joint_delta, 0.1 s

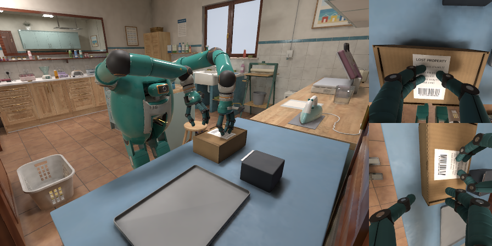R joints 108 39 -86 108 79 -77 90, 458 -2 133, 37 1 -93, 93 7 37, 59, tips 0 -39 145, 12 37 147, -12 37 146. L joints 112 32 -107 65 -62 71 -41, 565 60 101, 3 0 -100, 3 -100 0, 20, tips 0 20 146, 12 -17 146, -12 -18 147. Torso joints 480. Base. Camera 1014 -604 447, -69 63 -36, 68 73 -2

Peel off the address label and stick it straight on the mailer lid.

R500595486594457509511501t500499500i500501500m500501500 L509520489568484471543503t500502501i500500500m500499501 B500500500
